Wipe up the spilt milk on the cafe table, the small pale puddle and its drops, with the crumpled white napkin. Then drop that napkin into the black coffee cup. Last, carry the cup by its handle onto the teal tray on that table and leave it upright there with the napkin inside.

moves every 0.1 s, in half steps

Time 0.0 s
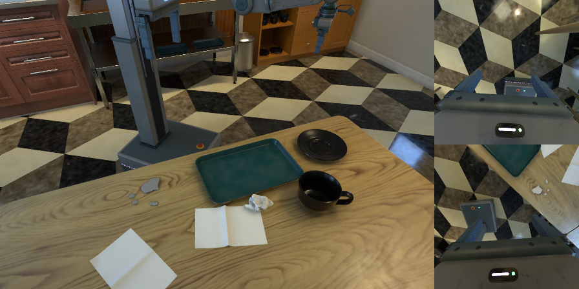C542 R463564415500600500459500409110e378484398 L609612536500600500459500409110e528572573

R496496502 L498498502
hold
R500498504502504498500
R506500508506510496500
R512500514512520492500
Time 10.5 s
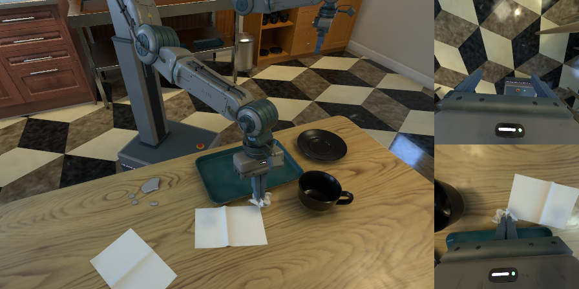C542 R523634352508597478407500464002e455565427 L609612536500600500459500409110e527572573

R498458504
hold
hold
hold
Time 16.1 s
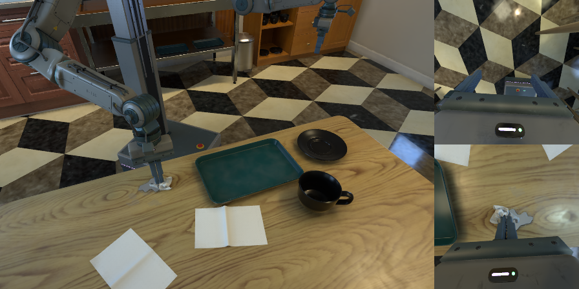C542 R455643371508597478407500464002e373568426 L609612536500600500459500409110e528572573

R506496504
hold
hold
hold
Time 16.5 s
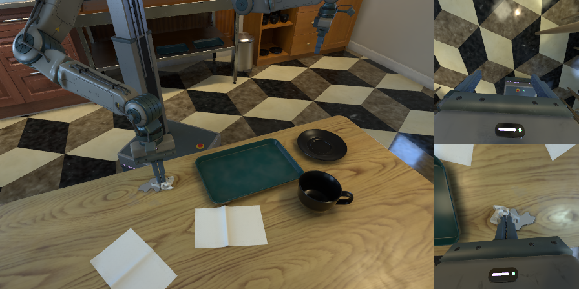C542 R456643371508597478407500464002e374568426 L609612536500600500459500409110e528572573

hold
R500498502
hold
hold
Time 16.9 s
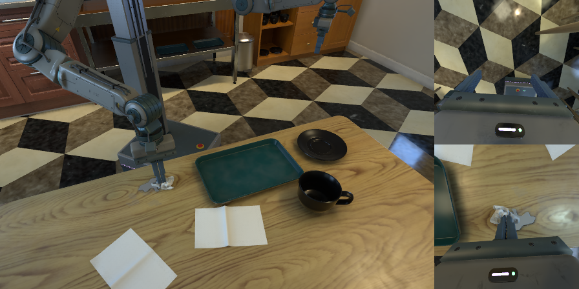C542 R456643371508597478407500464002e374568426 L609612536500600500459500409110e528572573

R498498502
hold
hold
R498496504502500500500
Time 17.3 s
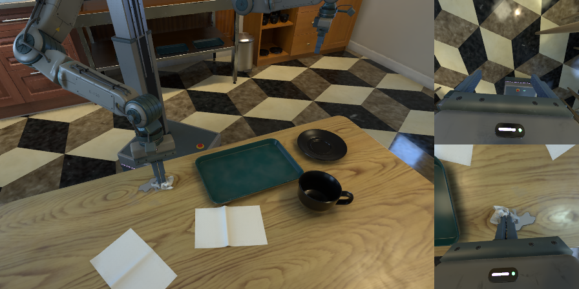C542 R456643371508597478407500464002e374568426 L609612536500600500459500409110e528572573

R492498514508500502500
R484498522516500506500
R476500520516500506500
R474498508
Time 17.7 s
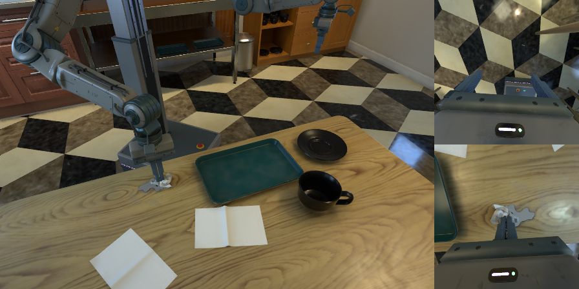C542 R454643374506599485407500464002e374567425 L609612536500600500459500409110e528572573

R472498498
R472496494
R472496494
R472496492
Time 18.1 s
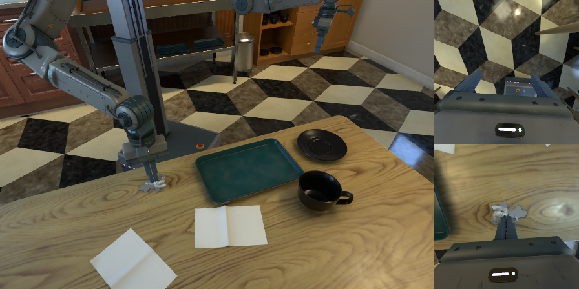C542 R449644373505599487407500464002e371564424 L609612536500600500459500409110e528572573

R474496492
R472498492
R472496490
R472496490
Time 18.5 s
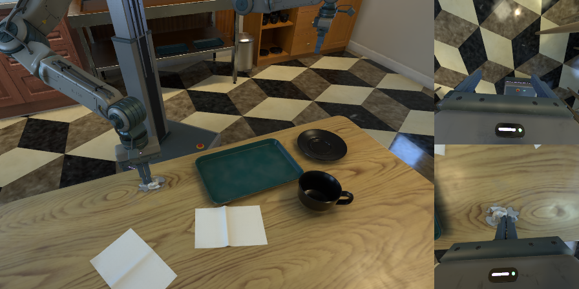C542 R445643371505599486407500464002e368560422 L609612536500600500459500409110e528572573

R472496492502500500500
R474496492
R472498498504500502500
R474498504508500504500
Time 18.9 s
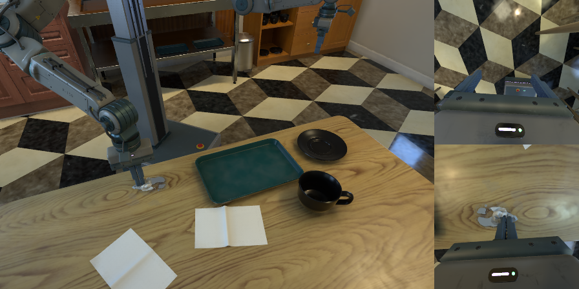C542 R440644369505599488407500464002e365556420 L609612536500600500459500409110e528572573

R482498514514500506500
R494498522518500508500
R508500524514500506500
R518498520
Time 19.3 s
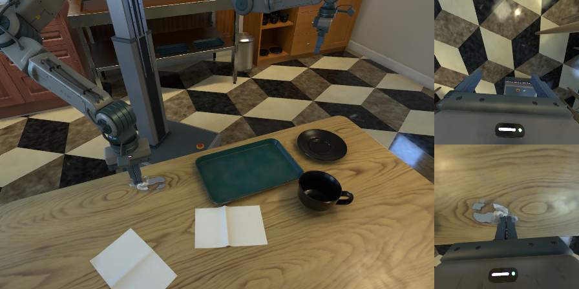C542 R439644372501600496407500464002e367557420 L609612536500600500459500409110e528572573

R524498514504500502500
R526496512
R526496512
R526496512
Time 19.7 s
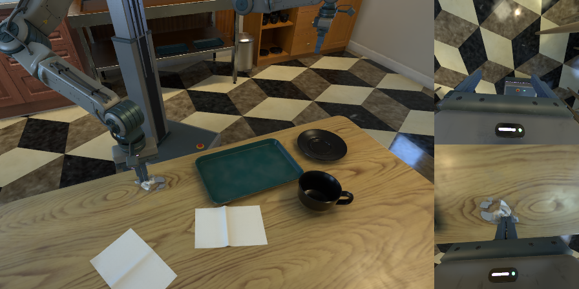C542 R443644374500600498407500464002e370561422 L609612536500600500459500409110e528572573

R524498514502500500500
R526496512
R524496512
R526496512
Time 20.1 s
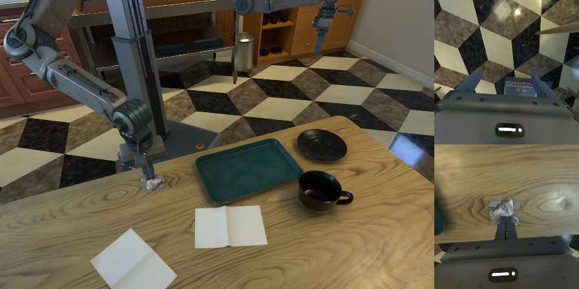C542 R447644375500600499407500464002e373565423 L609612536500600500459500409110e528572573

R526496512502500500500
R524496514502500502500
R518498518506500504500
R510498522512500504500
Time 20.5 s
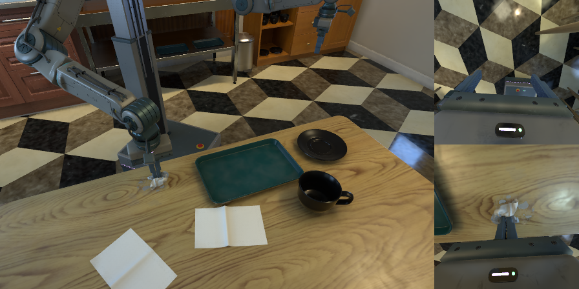C542 R452644378499600501407500464002e377568424 L609612536500600500459500409110e528572573

R498498518514500504500
R484498512514500504500
R476498504
R472496498
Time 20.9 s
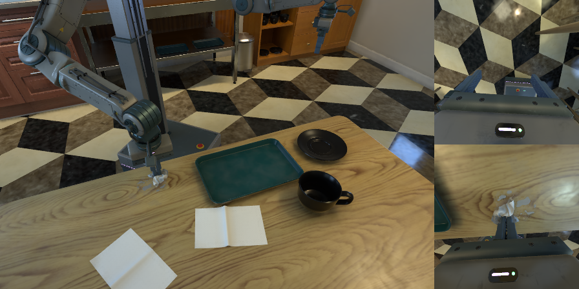C542 R450644380497600509407500464002e378568424 L609612536500600500459500409110e528572573

R472496494502500502500
R472496492
R472496492502500502500
R472498492
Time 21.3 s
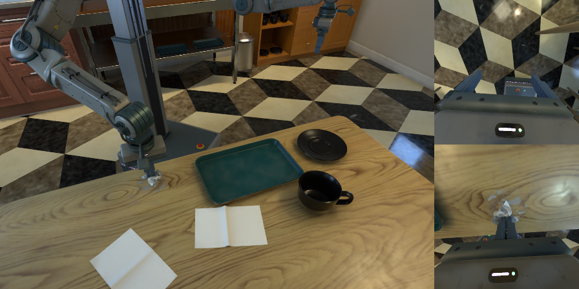C542 R446644378496599510407500464002e375565423 L609612536500600500459500409110e528572573

R472496492502500500500
R472496490502500500500
R472496492
R472498492502500502500
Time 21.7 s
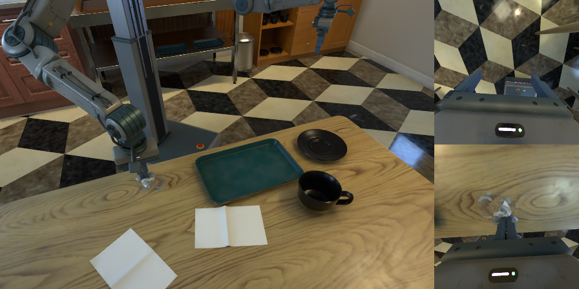C542 R441644377496599511407500464002e373562421 L609612536500600500459500409110e528572573

R474496492502500502500
R474496492
R474496492502500500500
R472496492
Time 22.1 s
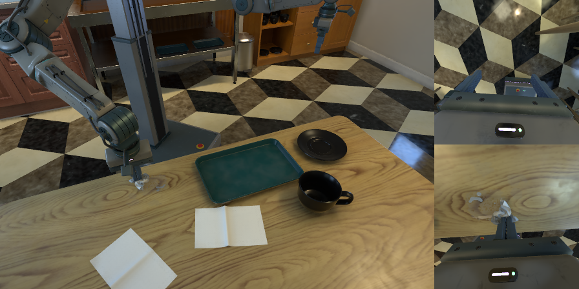C542 R437644375495599512407500464002e371559420 L609612536500600500459500409110e528572573

R476490494
R484480496
R500456498498500500500
R518432498494500498500
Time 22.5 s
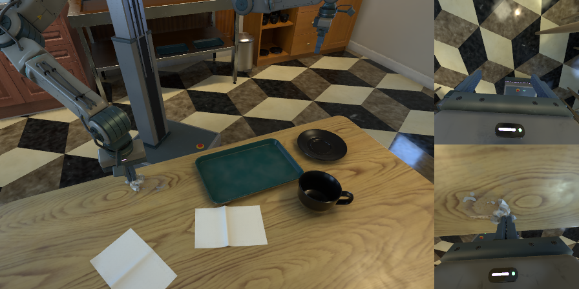C542 R434643374496599513407500464002e368555418 L609612536500600500459500409110e528572573

R554424496492500498500
R586430494492500498500
R616442491492502496500
R628450489492500496500
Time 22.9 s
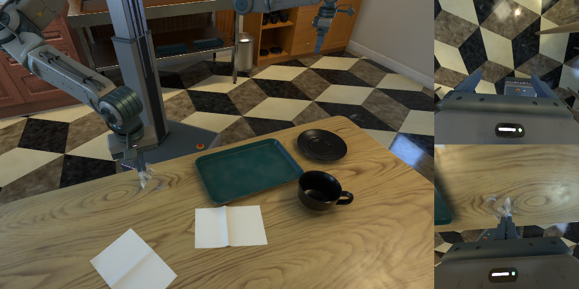C542 R446630372497600508407500464002e373555416 L609612536500600500459500409110e528572573

R616460491 L500498502
R594468493494500498500
R558478498
hold
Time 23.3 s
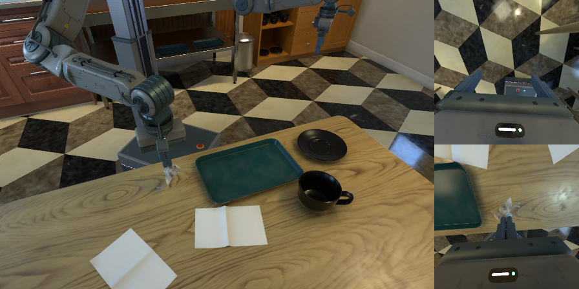C542 R463625371498600505407500464002e388565418 L609612536500600500459500409110e528572573

R506494502 L498496502
hold
hold
hold
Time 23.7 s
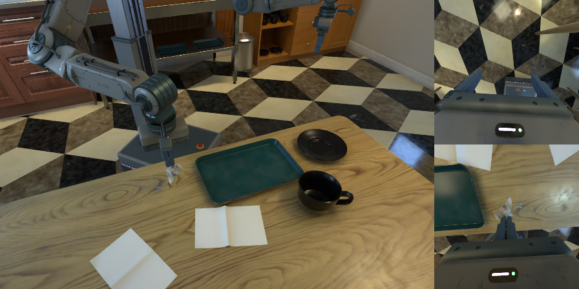C542 R464624371498600505406500465002e389566418 L609612536500600500459500409110e528572573

hold
hold
hold
hold
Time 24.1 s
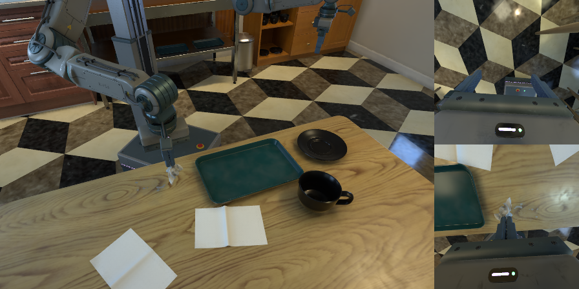C542 R465624371498600505406500465002e389566418 L609612536500600500459500409110e528572573

L498498502
hold
hold
hold
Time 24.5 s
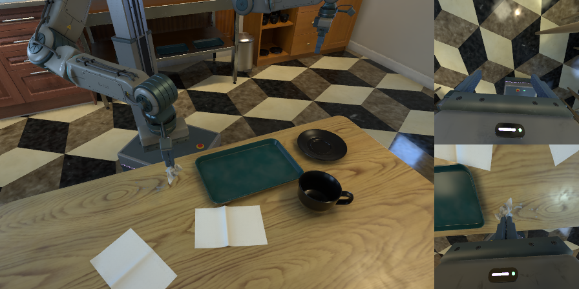C542 R465624370498600505406500465002e389566418 L609612536500600500459500409110e528572573

hold
hold
hold
R468506510502500502500
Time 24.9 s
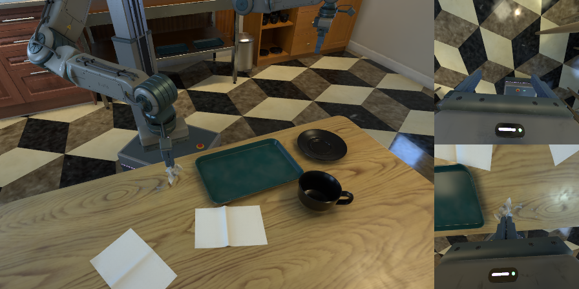C542 R464624370498600505406500465002e389566418 L609612536500600500459500409110e528572573

R434514520506500502500
R398524529510500504500
R380528533512500504500
R382536533512500504500
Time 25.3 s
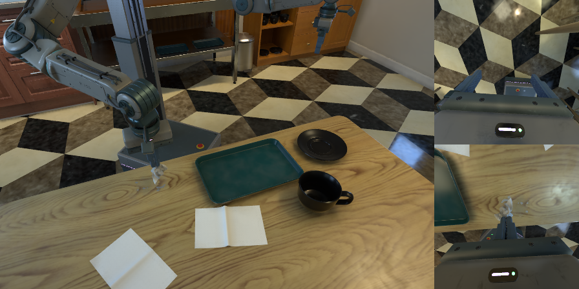C542 R451628374496600509406500465002e376558416 L609612536500600500459500409110e528572573

R396542531510500504500
R426550524
R452556516
R474556508
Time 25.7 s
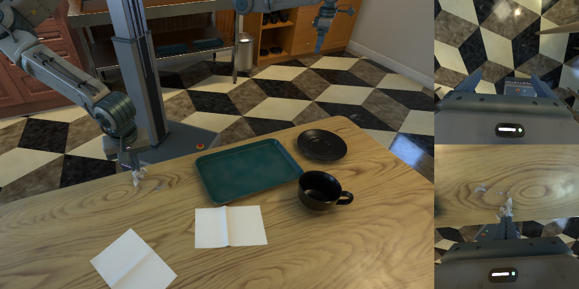C542 R436637378495599513407500464002e367552417 L609612536500600500459500409110e528572573

R486550502
R496532492
R502514486
R506502480 L498498504
